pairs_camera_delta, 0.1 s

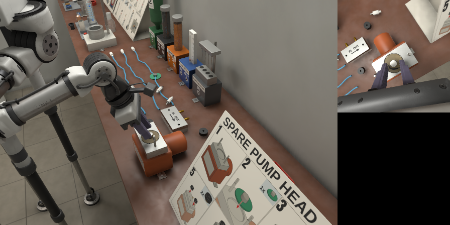R -62 49 761, 42 66 62, 7 66 -74, 28. Base. Camera 662, -5 -75 -66

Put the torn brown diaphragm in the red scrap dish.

position x=+6 y=+9 z=+7 rotation rx=-0.1 ry=+0.1 rz=+0.0 | base forward=+0 left=+0 turn_left=+0.0
